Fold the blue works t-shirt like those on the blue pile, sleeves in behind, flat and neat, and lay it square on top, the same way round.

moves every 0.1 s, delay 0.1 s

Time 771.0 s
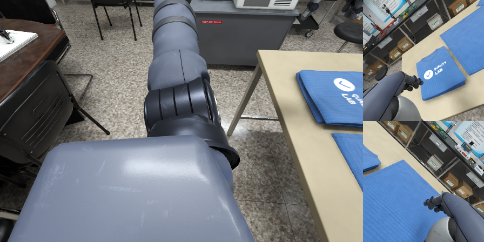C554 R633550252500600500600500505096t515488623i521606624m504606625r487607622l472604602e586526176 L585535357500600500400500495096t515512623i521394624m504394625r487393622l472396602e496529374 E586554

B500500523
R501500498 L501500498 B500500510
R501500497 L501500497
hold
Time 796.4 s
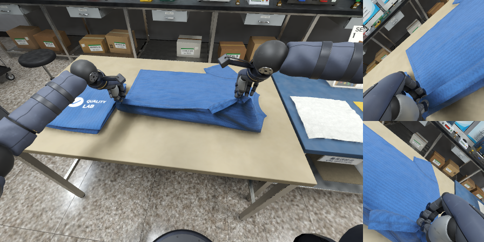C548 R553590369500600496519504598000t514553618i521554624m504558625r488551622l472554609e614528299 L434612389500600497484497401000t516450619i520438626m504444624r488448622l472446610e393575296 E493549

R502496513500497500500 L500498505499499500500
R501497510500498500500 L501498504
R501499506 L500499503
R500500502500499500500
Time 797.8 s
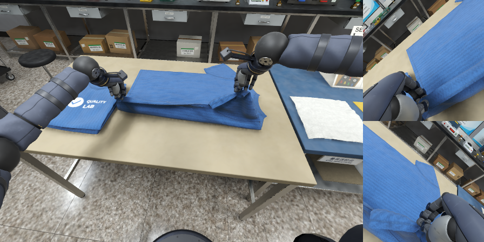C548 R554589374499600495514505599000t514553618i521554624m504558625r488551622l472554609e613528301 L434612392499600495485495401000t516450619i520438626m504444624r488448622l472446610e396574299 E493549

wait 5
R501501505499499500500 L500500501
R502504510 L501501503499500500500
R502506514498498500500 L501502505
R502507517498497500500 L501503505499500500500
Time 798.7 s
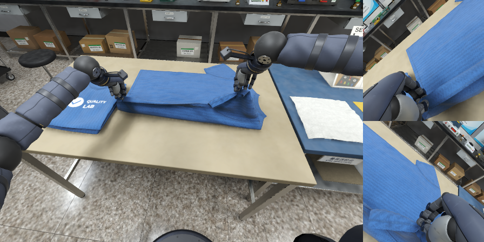C548 R555590377499600494513506599000t514553618i521554624m504558625r488551622l472554609e612528302 L435612392499600494485494401000t516450619i520438626m504444624r488448622l472446610e397573300 E493549

R502509519499497500500 L501503505499500500500
R502510520499496500500 L500503506498500500500
R502511521498496500500 L500503506498500501500
R503513522498496501500 L501504506498499501500
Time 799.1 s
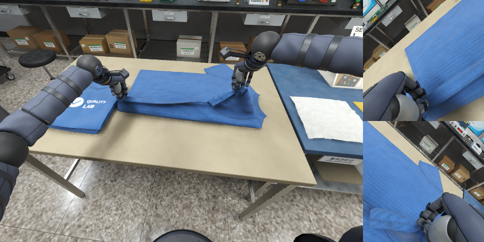C548 R556594386500600491507509599000t514553618i521554624m504558625r488551622l472554609e609530306 L435613395499600492485492401000t516450619i520438626m504444624r488448622l472446610e400573302 E493549

R503514521498497500500e487506512 L501504507
R502514520498497500500e486505512 L501504507499500500500
R502514519498497500500 L500503506498500500500
R503515518498497500500 L501503506
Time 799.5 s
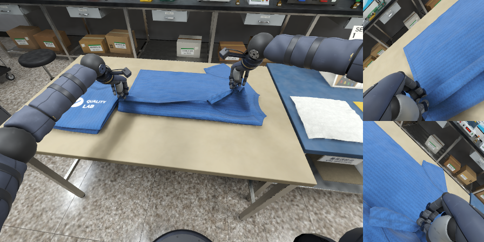C548 R557601395500599487502513599000t514553618i521554624m504557625r488551622l472554609e603533311 L435615398498599489486489402000t516450619i520438626m504444624r488448622l472446610e403572304 E493549

R502515516498497500500 L501503506499500500500
R502514514498497500500 L501503505499500500500
R501511511499498500500 L501502504499500501500
R501508508499499500500 L500502503499500501500
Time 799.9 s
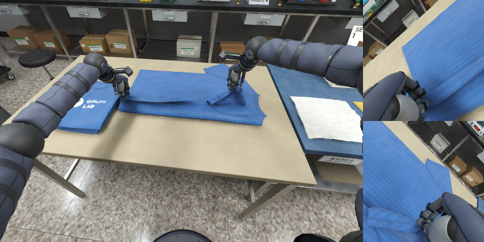C548 R558607401500599483498517599000t514553618i521554624m504557625r488551622l472554609e597538316 L436617400498599487486487402000t517450619i520438626m504444624r488448622l472446610e407571306 E493549

R501504504
R500502501
hold
hold
hold
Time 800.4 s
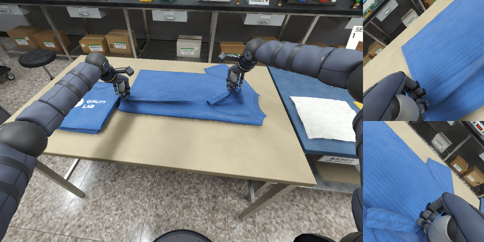C548 R558609403500598483497517598000t514553618i521554624m504557625r488551622l472554609e595540318 L436617401498599486486486402000t517450619i520438626m504444624r488448622l472446610e409571308 E493549

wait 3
R500499499 L500500499
R500499498 L500500498 B502500500
R500500497 L500500497 B503500500
R500500496 L501500496 B504500500
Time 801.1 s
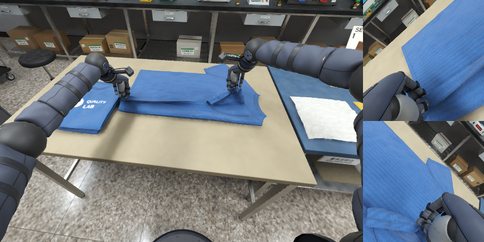C548 R558609403500599483497517598000t514553618i521554624m504557625r488551622l472554609e596540317 L436617400497599487486486402000t517450619i520438626m504444624r488448622l472446610e409571307 E493549

R501500495 L501500495 B505500500
R501500494 L501500494 B506500500
R501500493 L501500493 B507500500
R501500492 L501500492 B508500500
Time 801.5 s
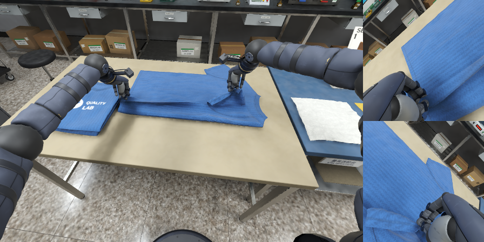C548 R558609400500599483497517598000t514553618i521554624m504557625r488551622l472554609e598539316 L436617398497599487486486402000t517450619i520438626m504444624r488448622l472446610e406572306 E493549

R501500491 L501500491e490500495 B509500500
R502500490e507496495 L501500490 B509500500
R502500489e507495495 L501499489 B510500500
R501499488e508496494 L501499488499500499500 B511500499
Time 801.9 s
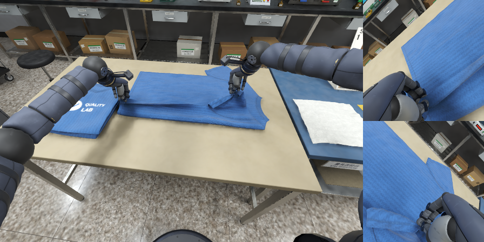C548 R559609396500599483497517598000t514553618i521554624m504557625r488551622l472554609e601538313 L437617394497599487486486402000t517450619i520438626m504444624r488448622l472446610e402572303 E493549

R501500488e509498493 L501500488 B512500499
R501500488e509496492 L502501488 B513500500
R502500486 L502500487 B514500500
R502500485 L502500485 B514500500
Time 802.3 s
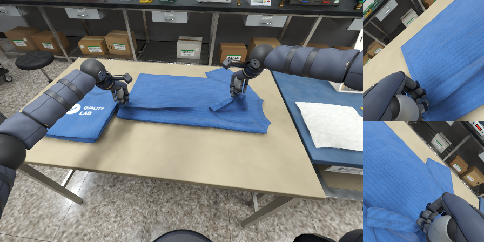C548 R560608391500599483497517599000t514553618i521554624m504557625r488551622l472554609e604536310 L437617388498599486486486402000t517450619i520438626m504444624r488448622l472446610e398573300 E493549

R502500485 L501500485 B515500500
R502500485 L502500484 B515500500
R502500485 L502500484 B516500500
R502500484 L502500484 B516500500
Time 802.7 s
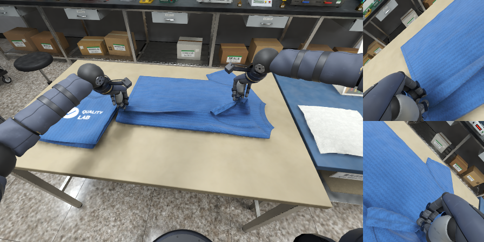C548 R560609384500599483497517598000t514553618i521554624m504557625r488551622l472554609e609536306 L438617381498599486486486402000t517450619i520438626m504444624r488448622l472446610e394575296 E493549

R502499483 L501500484 B516500499
R502499483 L502500483 B516500499
R502500483 L502499483 B517500500
R502500483 L502500483 B517500500
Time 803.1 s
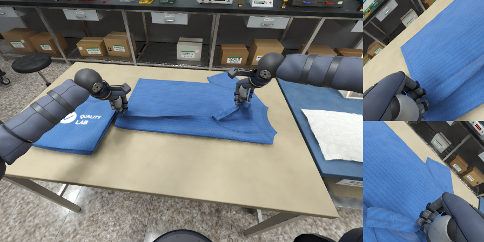C548 R561608377500599483497517598000t514553618i521554624m504557625r488551622l472554609e613536302 L439617374498599486486486402000t517450619i520438626m504444624r488448622l472446610e390576292 E493549

R501500483 L502501483 B517500500
R502500483e508497490 L502500483 B517500500
R502500483 L502499483 B517500500
R502500483 L502500483 B517500500
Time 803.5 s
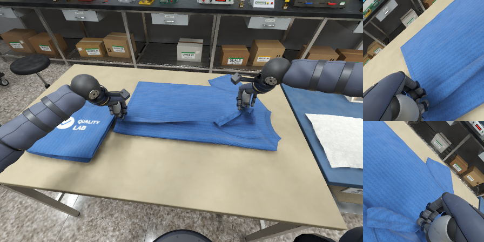C548 R562608369500599483497517598000t514553618i521554624m504557625r488551622l472554609e617536297 L439617367498599486486486402000t517450619i520438626m504444624r488448622l472446610e386577288 E493549

R502500483 L502500483 B516500500
R502500484 L502500484 B516500499
R503500483 L502500484 B516500499
R502500484 L502500485e493497492 B515500500
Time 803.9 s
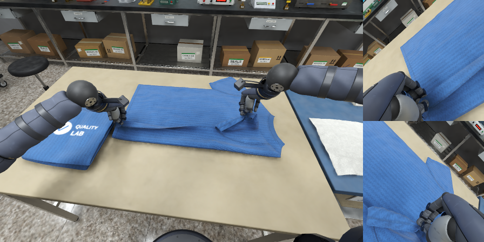C548 R563608362500599483497517599000t514553618i521554624m504557625r488551622l472554609e621536293 L440617359498599486486486402000t517450619i520438626m504444624r488448622l472446610e383578284 E493549

R501500485 L501500485 B515500500
R501499486 L502499485 B515500500
R502500486 L502500486 B514500500
R502500487 L502500487 B513500500
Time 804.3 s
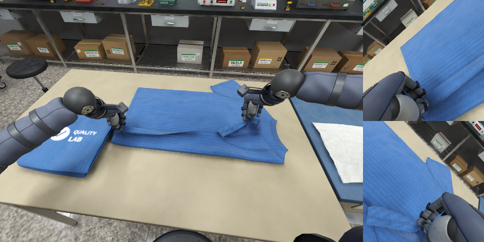C548 R563609355500599483497517598000t514553618i521554624m504557625r488551622l472554609e624538288 L441617353498599486486486402000t517450619i520438626m504444624r488448622l472446610e380577280 E493549

R502500487 L501500487 B512500500
R501499488 L501500488 B511500500
R501499489 L501500489 B511500500
R501500490 L501500490 B510500500
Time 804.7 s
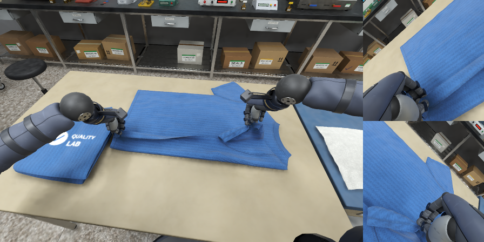C548 R564609350500599483497517598000t514553618i521554624m504557625r488551622l472554609e626539284 L441617347498599486486486402000t517450619i520438626m504444624r488448622l472446610e378577278 E493549

R501500492 L501500491 B509500499
R501500492 L501500492 B508500499
R501500492 L501499493 B507500500
R501500493 L501500494 B506500500
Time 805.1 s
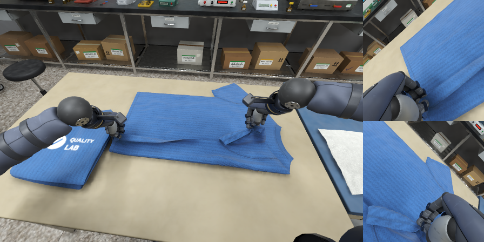C548 R564609346500599483497517598000t514553618i521554624m504557625r488551622l472554609e628540282 L442617343498599486486486402000t517450619i520438626m504444624r488448622l472446610e376577276 E493549

R500500495 L501500494 B505500500
R500499496 L500500495 B504500500
R501499497 L500500497 B503500500
R501500498 L500499498 B502500500
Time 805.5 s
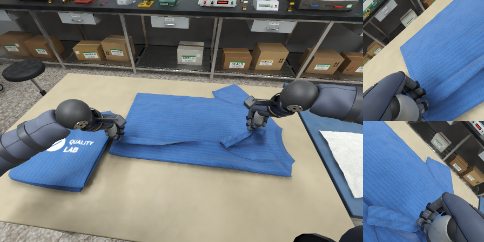C548 R564609344500598483497517598000t514553618i521554624m504557625r488551622l472554609e629541280 L442617341498599486486486402000t517450619i520438626m504444624r488448622l472446610e376577275 E493549

R500500499
hold
hold
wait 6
R500502502498499500500 L500501501498500500500
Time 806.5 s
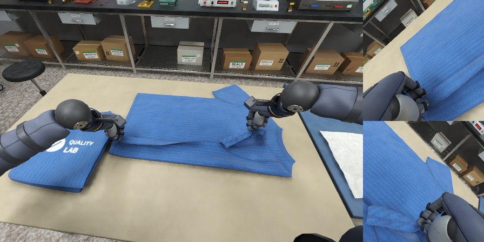C548 R564609344500598483497517598000t514553618i521554624m504557625r488551622l472554609e629541280 L442617341498599486486486402000t517450619i520438626m504444624r488448622l472446610e376577275 E493549

R500504505496499500500 L500501502495500501500
R501506508494498499500 L500502504493501501500
R501507509492498499500 L501503505492501501500
R500507510491498499500 L501503505491500501500
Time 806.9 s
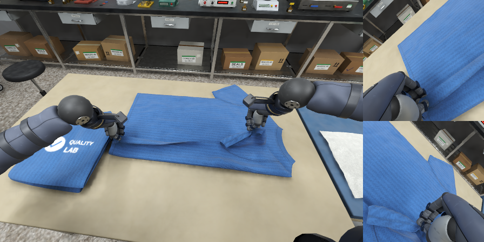C548 R565610345501597477496523597000t514553618i521554624m504557625r488551622l472554609e627540283 L442617342497598480485479403000t517450619i520438626m504444624r488448622l472446610e377577278 E493549

R500508510491497499500 L500503506491501502500
R501509510490497499500 L500504506490501502500
R501509511489497499500 L501504506489501502500
R501509511489497499500 L501504506488501502500
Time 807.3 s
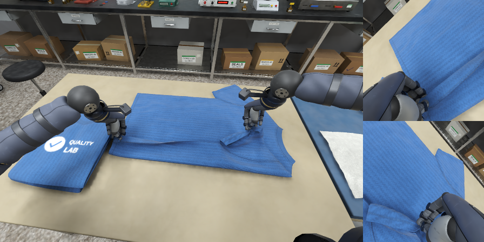C548 R565614349504593463492537593000t514553618i521554624m504557625r488551622l472554609e623539291 L442619344494594466485465407000t517450619i520438626m504444624r488448622l472446610e382577284 E493549

R501509510489497499500 L500505506488501502500
R501510509489497498500t506523485 L500505505488501502500
R500510508489497498500 L500505505488501502500
R500510508489497498500 L500505505489501502500
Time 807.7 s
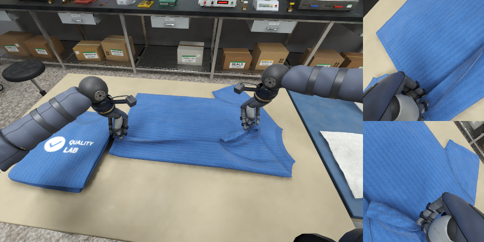C548 R566618353507585448489553584000t514553618i521554624m504557625r488551622l472554609e616539300 L442621345491586449485448416000t517450619i520438626m504444624r488448622l472446610e388577291 E493549

R500509508490497498500l500499500e480500519 L501506504489501502500
R500508506490497498500e480501518 L501506504489501502500
R500507505491498498500e482505516 L500505504490501502500
R500507505492498498500e484509514 L500505503491501502500
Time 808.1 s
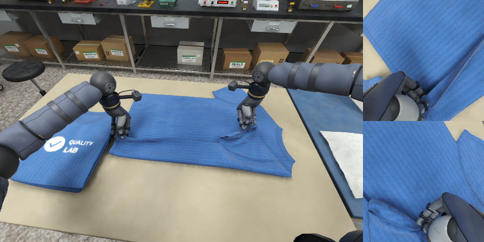C548 R566621356512575435487566574000t514553618i521554624m504557625r488551622l472553609e608540308 L442623347487575435486434426000t517450619i520438626m504444624r488448622l472446610e395576297 E493549

R500506504492498498500e484508513 L501505502492501501500
R500506503493498498500 L500504502494501501500
R500504502495498499500 L500502502495500501500
L500501501497500501500
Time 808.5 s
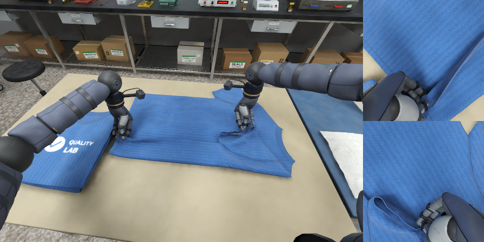C548 R566624357516566427487575565000t514553618i521554624m504557625r488551622l472553609e601543314 L442625348485566427486425435000t517450619i520438626m504444624r488448622l472446610e401576301 E493549

R500500500i498480491
hold
hold
Rt506523485
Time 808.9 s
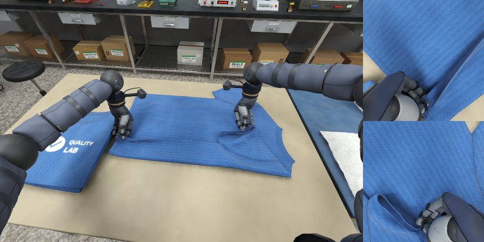C548 R566624358516565425486576563000t514553618i523553624m504557625r488551622l472553609e600544315 L442625348484564425487423437000t517450619i520438626m504444624r488448622l472446610e403576302 E493549

Rt506524485
hold
Rm501486494
Rr500499500
hold
R500500500499500500500
hold
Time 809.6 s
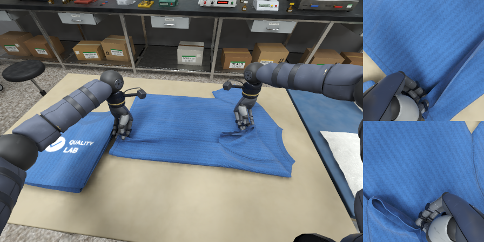C548 R566624358516565425486576563000t515553619i523553624m505558626r488550622l472553609e600544315 L442625348484564425487423437000t517450619i520438626m504444624r488448622l472446610e403576302 E493549

R500500500500500500500
hold
Rl500499500
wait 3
R500500502
R499501505
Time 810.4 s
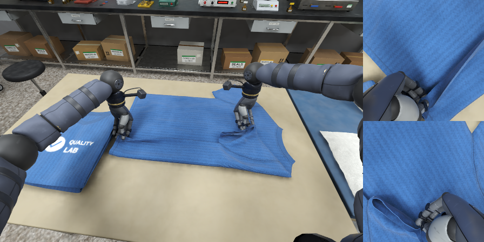C548 R566624358516564425486577563000t515553619i523553624m505558626r488550622l472552609e600544315 L442625348484564425487423437000t517450619i520438626m504444624r488448622l472446610e403576302 E493549

R499501506
R499501505 L500499500
R499501503
hold
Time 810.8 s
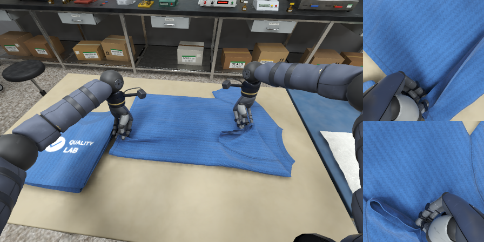C548 R566625360516564425486577563000t515553619i523553624m505558626r488550622l472552609e598545316 L442625348484564425487423437000t517450619i520438626m504444624r488448622l472446610e403576302 E493549

R500499500
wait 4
Ri496481490
R500499501t504518489i497485492m500489494r500502500l500502500 L500499500t503481489i500523491m500508496r500499500l500499500
R500498501t502499499i498495497m499496497r499507500l499506500 L500498501t500498499i501512496m500501499r500494500l500495500
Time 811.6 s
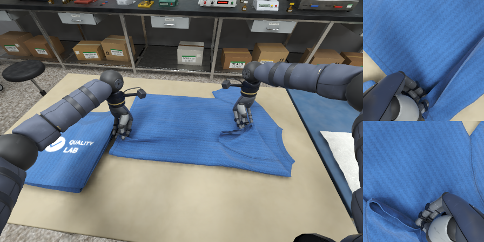C548 R566625360516564425486577563000t515553619i523553624m505558626r488550622l472552609e598545317 L442625348484564425487423437000t517450619i520438626m504444624r488448622l472446610e403576302 E493549

R500498501t500484505i498503501m499501499r500508500l500508500 L500498501t498514505i501503499m500496501r500491500l501494500
R500498501t500475506i497512502m500507500r500511500l500510500 L500498501t498521505i500498499m500492501r500489500l499490500
Ri499506501m500504500r500506500l500506500 L500498501t497520505i499500499m500494501r500495500l500494500
R499498500t501482502i499510500m500508500r500509500l501508500 L500498501t499515502i500493500m500492500r500494500l500493500
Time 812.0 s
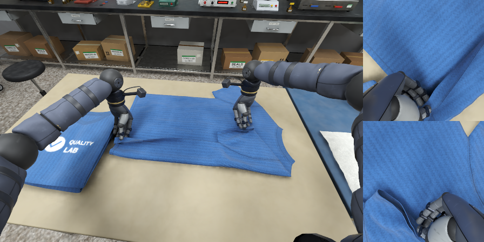C548 R566624361516564425486577563008t515537623i522559625m504561625r488560622l472561609e597545317 L442624348484564425487423437011t515465624i521439625m504439625r488438622l472438610e403576303 E493549

R499498501t500493501l501507500 L501498501t500506500m500496500l500495500
R499499504502500500500t500498500m500504500 L501498504502500499500t500502500i500496500
R499500507503500501500m500501500 L501499507503500499500
R498499508504500501500 L501499508504500499500t500499500r500499500
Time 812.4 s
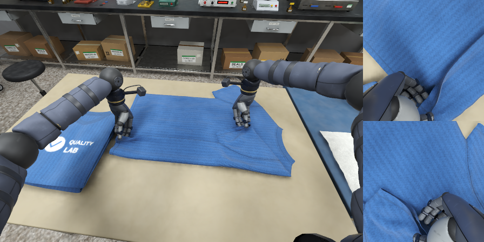C548 R565624362516566426486575564025t515526625i521566625m504567625r488567622l473568609e597545317 L443623350485566426486425436025t515474625i521434625m504434625r488434622l472432610e403575303 E493549

R497499509505500501500 L502499509505500499500
R497499510505500501500 L501498510506500499500
R498499510505500501500 L501498510506500499500
R498498510506500501500 L502498510506500499500
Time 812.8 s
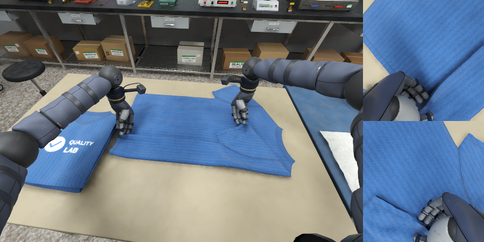C548 R564623366515571431485571569024t515527624i521566625m504567625r488567622l473569609e597545317 L443623354486571431485430430024t515473625i521434625m504434625r488433622l472432610e403575303 E493549

R498497510506500502500 L503497510506500499500
R497495511507500502500 L503495510506500499500
R498494510507500502500e502494499 L503494510506500499500
R498492509507500501500 L502493509507500499500
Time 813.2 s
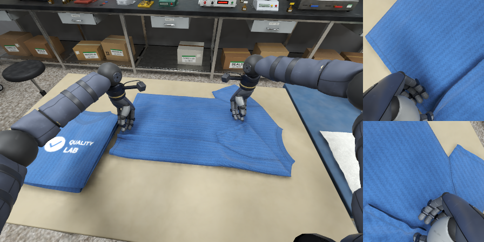C548 R563622372514578438483563576024t515527624i521566625m504567625r488567622l473569609e597544317 L444621359487577438484437424024t515473625i521434625m504434625r488433622l472432610e403574304 E493549

R498492508506500501500 L502493508507499499500
R498492506506500502500 L502492507507499498500
R499491505506500502500 L502491506506499498500
R499490505506500501500 L501491505506499499500
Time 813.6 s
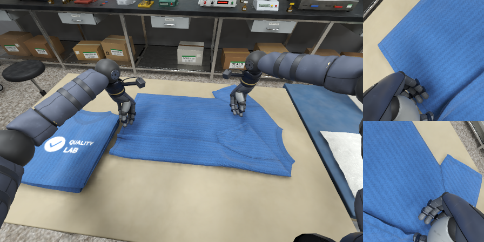C548 R562619375512583446482555581024t515527624i521566625m504567625r488567622l473569609e599541315 L446618363490584446483445418024t515473625i521434625m504434625r488433622l472432610e402573303 E493549

R499489505507500501500 L501490504506499499500
R499489503506500502500 L501490504506499499500
R499489503505500502500 L501490503506499499500
R500489502505500501500 L501490502505499499500e494495498
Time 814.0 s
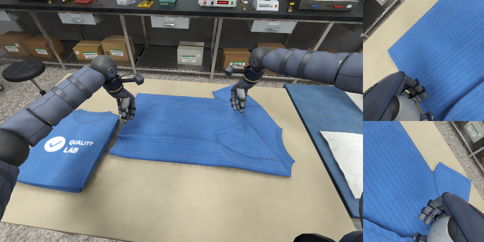C548 R562614377510588454481547586024t515527624i521566625m504567625r488567622l473569609e602539313 L447614365492588454484453413024t515473625i521434625m504434625r488433622l472432610e400572302 E493549

R500490501504500501500 L501491502504499500500
L501494501
R499498500501500500500
hold
